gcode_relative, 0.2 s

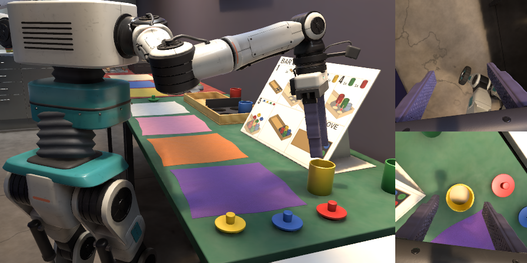R 10 -687 109, -2 -21 -98, -100 8 0, 76. L 330 419 226, -1 -1 -100, 57 -82 0, 90. Base. Camera -775 -716 361, 89 37 -29, 38 -92 1

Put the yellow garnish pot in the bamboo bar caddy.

T1 G91 G1 X0.4 Y-0.8 Z-2.5
